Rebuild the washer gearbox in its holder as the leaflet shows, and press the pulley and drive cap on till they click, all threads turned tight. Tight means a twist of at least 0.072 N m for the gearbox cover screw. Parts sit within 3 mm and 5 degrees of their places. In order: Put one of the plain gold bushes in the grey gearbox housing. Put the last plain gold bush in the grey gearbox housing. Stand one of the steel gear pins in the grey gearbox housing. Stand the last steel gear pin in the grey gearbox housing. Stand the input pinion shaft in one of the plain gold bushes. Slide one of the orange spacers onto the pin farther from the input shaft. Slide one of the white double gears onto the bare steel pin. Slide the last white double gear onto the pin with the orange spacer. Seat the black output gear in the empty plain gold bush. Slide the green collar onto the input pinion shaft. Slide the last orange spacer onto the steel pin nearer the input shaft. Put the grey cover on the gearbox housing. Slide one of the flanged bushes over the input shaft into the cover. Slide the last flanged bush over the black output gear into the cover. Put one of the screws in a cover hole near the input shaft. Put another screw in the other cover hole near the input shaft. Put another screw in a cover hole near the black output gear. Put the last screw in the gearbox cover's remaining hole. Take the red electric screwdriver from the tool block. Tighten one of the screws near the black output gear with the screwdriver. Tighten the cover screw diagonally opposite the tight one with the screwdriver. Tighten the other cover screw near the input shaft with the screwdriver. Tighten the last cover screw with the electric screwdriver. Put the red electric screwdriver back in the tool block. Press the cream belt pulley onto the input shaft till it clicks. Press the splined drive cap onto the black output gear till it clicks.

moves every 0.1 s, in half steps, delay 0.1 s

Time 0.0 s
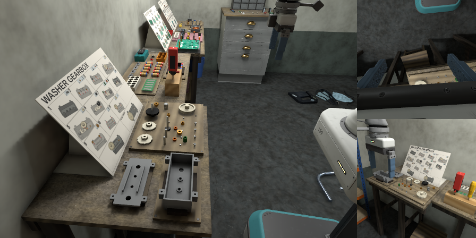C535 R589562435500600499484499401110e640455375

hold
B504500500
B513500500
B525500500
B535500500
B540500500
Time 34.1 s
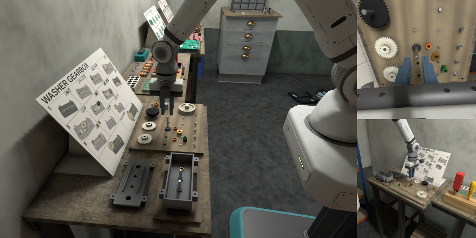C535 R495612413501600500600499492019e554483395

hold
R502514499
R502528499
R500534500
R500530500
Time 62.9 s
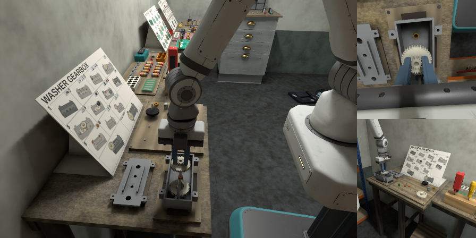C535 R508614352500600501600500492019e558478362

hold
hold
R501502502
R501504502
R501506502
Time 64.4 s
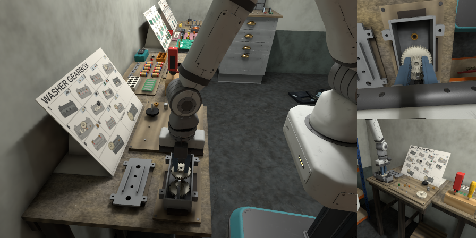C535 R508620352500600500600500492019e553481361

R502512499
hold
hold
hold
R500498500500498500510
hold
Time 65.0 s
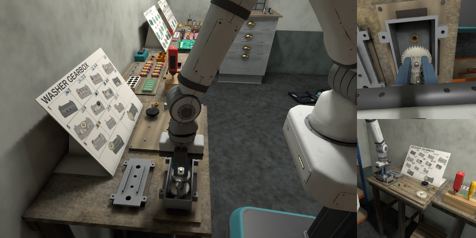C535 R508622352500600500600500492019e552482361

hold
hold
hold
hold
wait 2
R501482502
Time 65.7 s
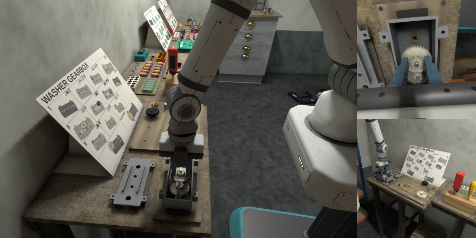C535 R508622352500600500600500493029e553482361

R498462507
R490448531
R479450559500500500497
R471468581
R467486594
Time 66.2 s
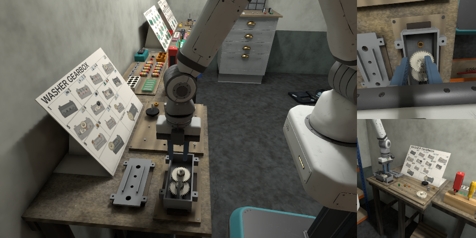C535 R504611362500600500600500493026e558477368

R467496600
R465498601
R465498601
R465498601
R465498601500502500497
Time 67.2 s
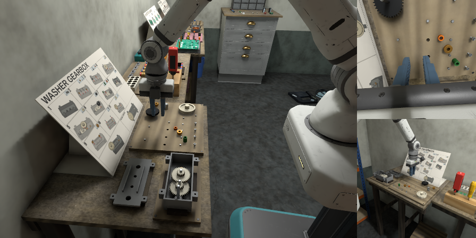C535 R486610415501600500600499492023e550488396

R466498598
R470500590501500502497
R476506569
R486512542
R494510517
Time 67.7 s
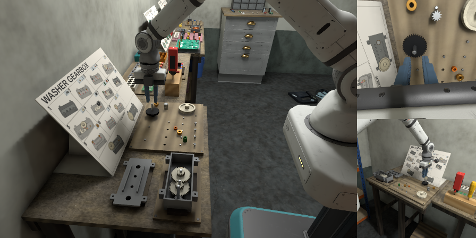C535 R479611435500600499600500492020e546496406

hold
hold
R500498500
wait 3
R502514499
R503528501
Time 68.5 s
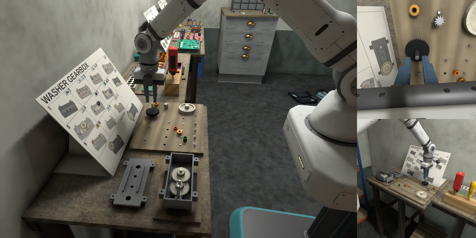C535 R478612436500600500600500492020e546497407

R503536501
R500532500
R500520500
hold
hold
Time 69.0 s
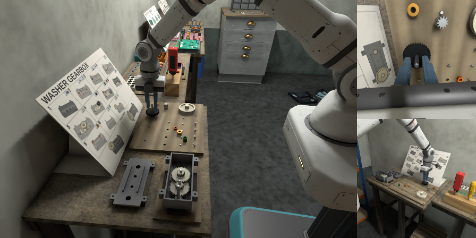C535 R478619436500600500600500492020e544500408

R502500499500500500481
hold
R500500500
hold
hold
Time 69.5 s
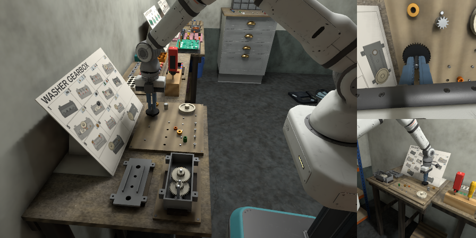C535 R479619436500600500600500492007e544500408

hold
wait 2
R500482500
R500460496
R509436479
R518428457
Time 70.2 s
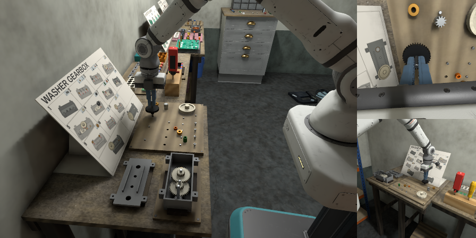C535 R479612434500600500600500492007e546496406

R528446432
R534472413
R537490403
R538494402
R540494402
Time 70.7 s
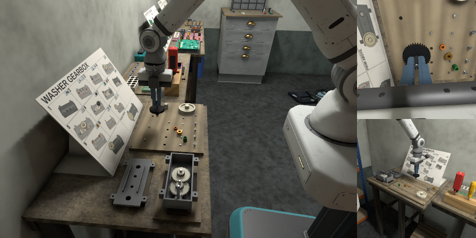C535 R489604410500600500600500492007e554483394

R540494402
R540494400
R540494402
R538494402
R538494402
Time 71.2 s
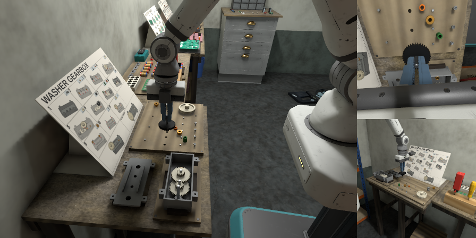C535 R500603384500600500600500492007e560475380

R540494402
R538498402
R536518412
R529540428
R516548458
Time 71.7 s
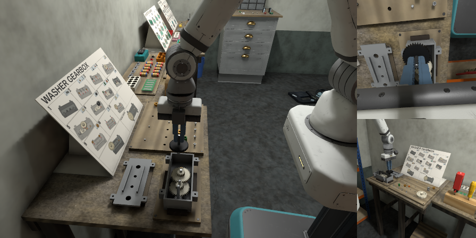C535 R508606363500600501600500492007e563473369

R506542483
R501524497
hold
hold
hold
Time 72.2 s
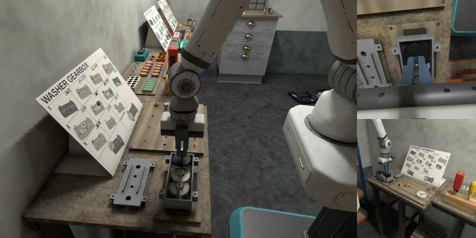C535 R509612361500600500600500492007e559476367

R500502500
R502506499
R502510499
R500512500
R500516500
R500516500
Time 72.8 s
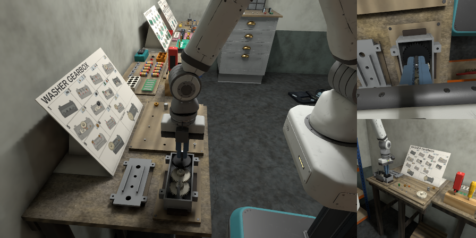C535 R509614361500600500600500492007e557477367

R500510500
hold
hold
R500500500500500500510
hold
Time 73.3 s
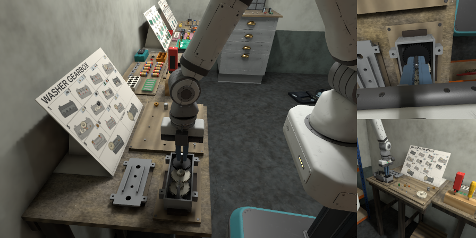C535 R509616361500600500600500492007e556478367

hold
hold
hold
hold
R503480501
R501460504
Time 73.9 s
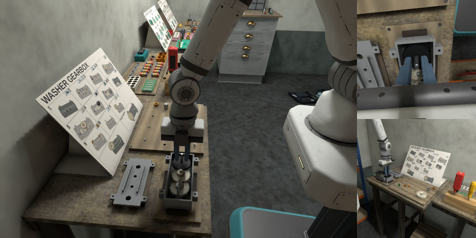C535 R509615361501600500600499492017e557478367

R502444523
R505444547500500500504
R507470576
R510504595500500500507
R511524603
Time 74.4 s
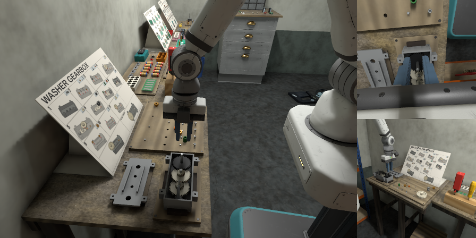C535 R510606375500600500600500492024e564472375

R510530601
R509544586
R506560568
R503560542
R503548518502500499503
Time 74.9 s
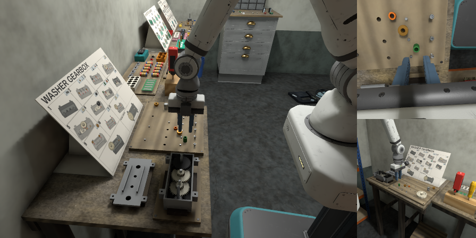C535 R512619395500600499600500492024e557479387

R501526504
hold
hold
hold
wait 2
R502510499
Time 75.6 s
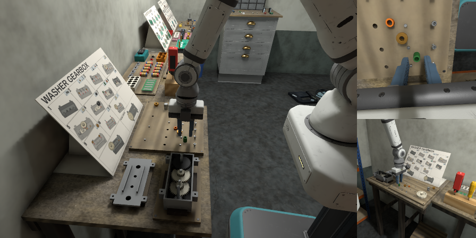C535 R512622396501600500600499492027e554481388

R502520499
R500524500
R498520501
R500514500
R500508500
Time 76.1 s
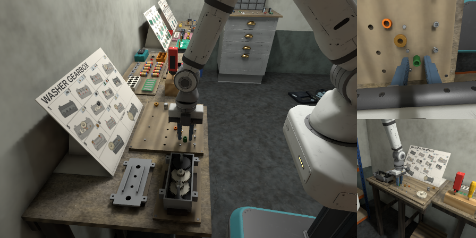C535 R512627396501600500600499492027e551485388

R500502500
hold
R502498499500500500482
hold
R500500500
hold
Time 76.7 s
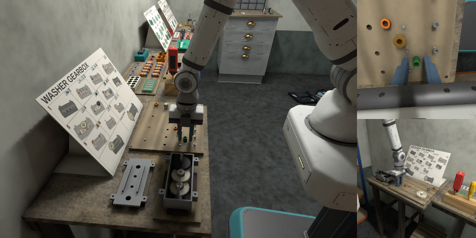C535 R512627396501600500600499492018e551485388

hold
hold
hold
R500500500500500500495
R500500500500500500504
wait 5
R502480499
R500456494
R498434473
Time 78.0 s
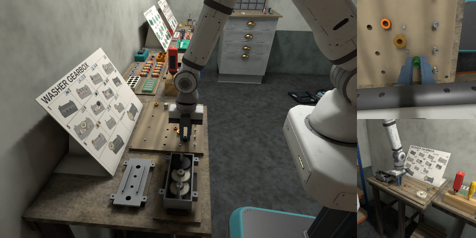C535 R512623395500600500600500492013e553482388

R496428448
R492442422
R490460404
R490472393
R490474393
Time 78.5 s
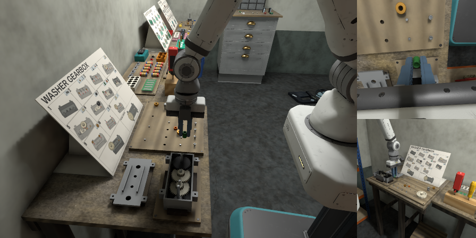C535 R511610378501600501600499492013e562474374

R490474393
R490476393
R490476393
R491476395
R491488397
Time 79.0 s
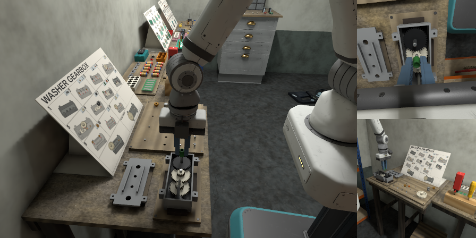C535 R508604350501600501600499492013e565473361

R490502405
R494522438
R498532471
R500526494
hold
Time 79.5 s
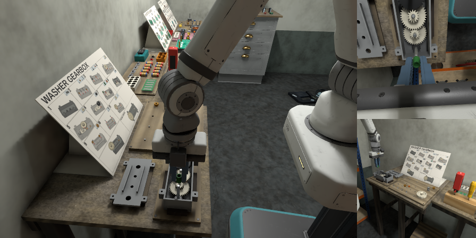C535 R507607333501600501600499492013e561477353

hold
hold
R500502500
R500506500
R500510500
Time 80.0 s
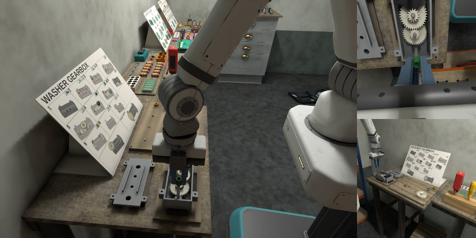C535 R507608333501600500600499492013e561477353

R500512500
R500520500
R500528500
R500532500
R500534500
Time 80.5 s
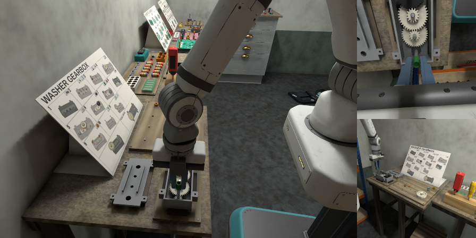C535 R507614333501600500600499492013e557480352

R500534500
R500534500
R500528500
R500520500
R500510500
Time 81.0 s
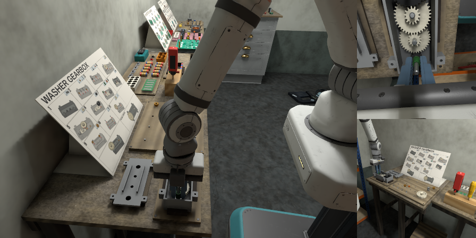C535 R507622333501600500600499492013e553485350

hold
hold
R503500501500500500510
R503500501500500500509
R500500500
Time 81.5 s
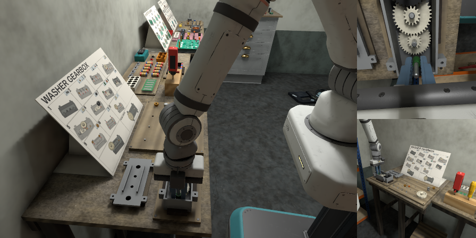C535 R507623333501600500600499492023e553485350

hold
hold
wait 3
R500478500
R501454502
R501424508
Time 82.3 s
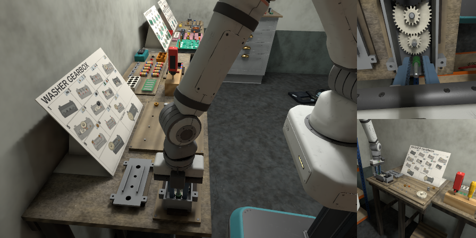C535 R507620333501600500600499492022e555482351

R499414522500496500500
R498434556500492500500
R497470591500488500500
R496498608500486500500
R494510611500484500503
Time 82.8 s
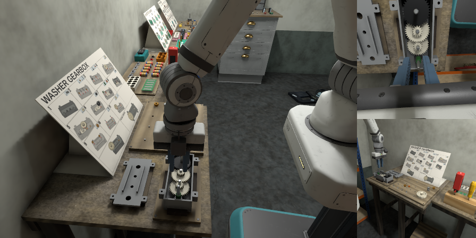C535 R506605347500600500600500499022e562474362

R496514610500484500500
R496516610502484499500
R496514610502484499500
R494514611502484499500
R497516612500484500500
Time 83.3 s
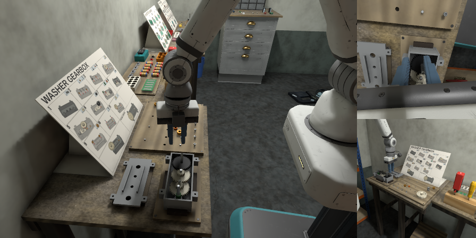C535 R505609376501600499599499514025e559476377

R497516612501484502500
R496514610503484501500
R496518608502484499500
R496536598502486499500
R497552582502490499500
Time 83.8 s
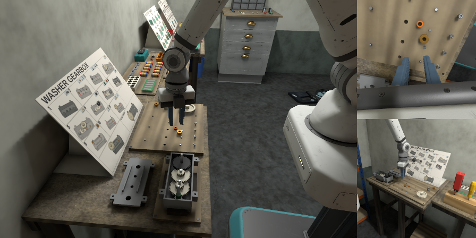C535 R504614404501600499596500528025e555481393

R497556550502494499500
R499546522
R501528502501498502500
hold
R500500500
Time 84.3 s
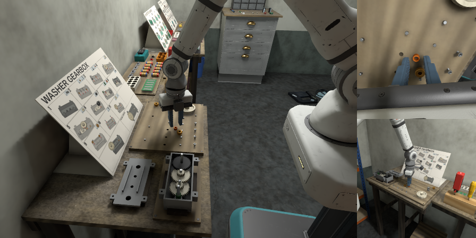C535 R503625413500600500595500532025e550488398

hold
R500500500
R500506500
R500514500
R500516500
R500514500
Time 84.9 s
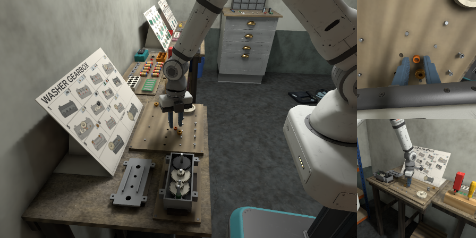C535 R503627414501600500595500532025e549489399

R500510500
hold
hold
R502500499500500500484
hold
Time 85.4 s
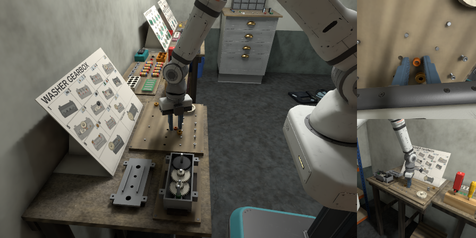C535 R503628414500600500595500532025e548490399

R500500500
hold
hold
hold
hold
R500500500500500500496
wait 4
R502480499
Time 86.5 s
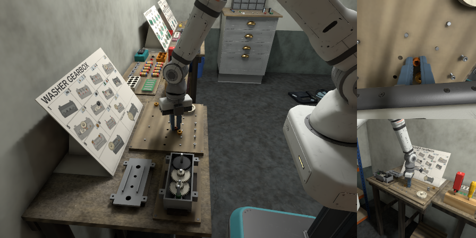C535 R503628414500600500595500532012e548490399

R500458494500502500500
R501438474500506500500
R505432449500508500500
R505446421500512500500
R505468404500516500500
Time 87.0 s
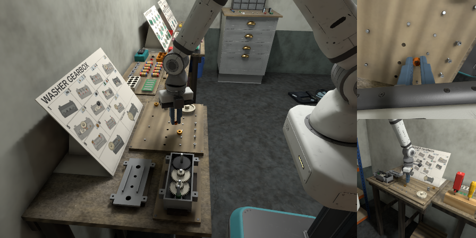C535 R504616406500600500596500528012e556480391

R506482395499516498500
R505484394497516499500
R505482394498516501500
R505482394500518500500
R508484395500518500500
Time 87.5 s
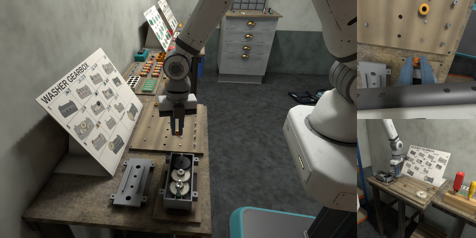C535 R505610379500600500599500513012e559476375

R506484395498516501500
R506484395498516501500
R506488395497516499500
R504508402497516499500
R503528418498514501500
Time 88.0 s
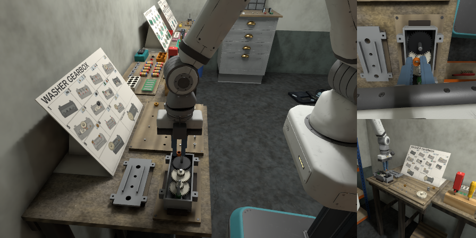C535 R507607352500600500600500498012e561475361

R503542450500508500500
R503540480
R501526497
hold
R500500500
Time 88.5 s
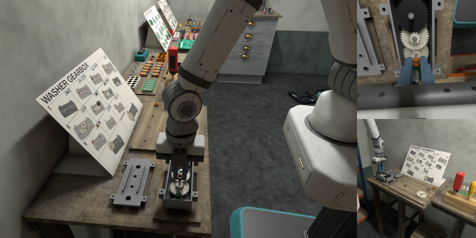C535 R508615343501600500600499493012e557480356

hold
hold
R500502500
R500506500
R500508500
R500510500
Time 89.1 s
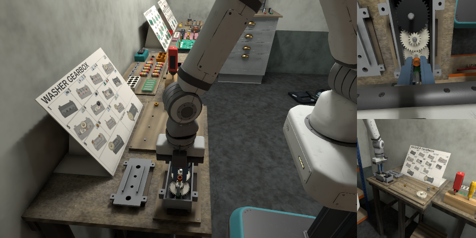C535 R508616343501600500600499493012e556480356

R500516500
R500520500
R500520500
R500514500
R500506500
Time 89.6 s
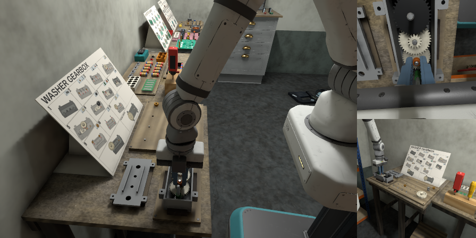C535 R508621343501600500600499493012e553483356

R500502500
hold
hold
R500500500500500500510
hold
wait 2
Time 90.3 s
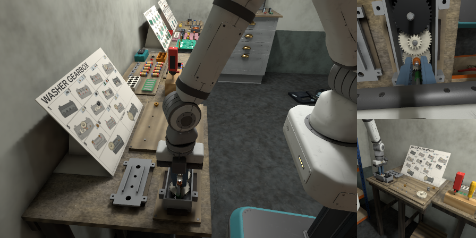C535 R507621342500600500600500493022e553483355

hold
hold
R500482500
R496464501500500500506
R479448506
R455448512500500500513
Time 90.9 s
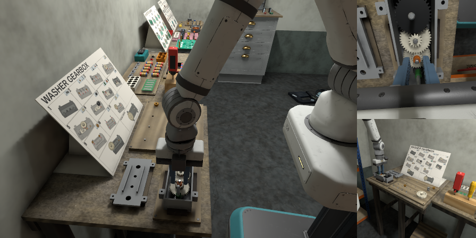C535 R507616343500600500600500493028e556480357

R429470520
R415498523500502500513
R407516526
R409520525500500500510
R419532524
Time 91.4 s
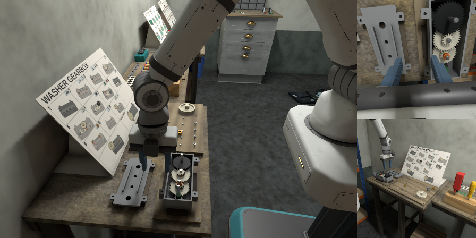C535 R487613348501600500600499492055e547488361

R434544518
R459546511
R482536504
R496520501
R500508500
